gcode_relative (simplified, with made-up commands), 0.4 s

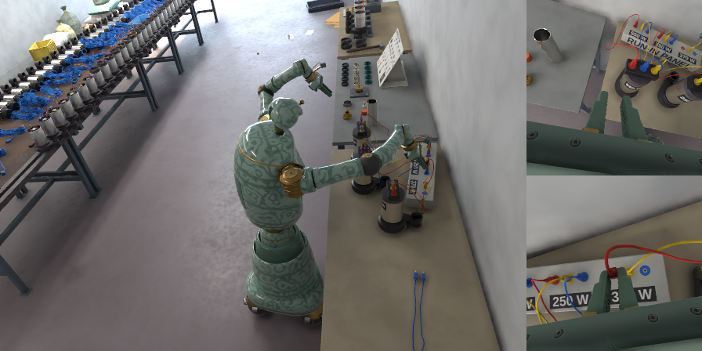R 726 -166 180, 46 -23 -86, -45 -90 0, 12. L 455 346 387, 60 -22 -77, -34 -94 1, 20. Base. Camera -127 -1550 1428, 6 79 -61, 96 -20 -17

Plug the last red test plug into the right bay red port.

T1 G91 G1 X18.0 Y6.6 Z-48.9 A-1.5 B-2.9 C-5.6 S0.0
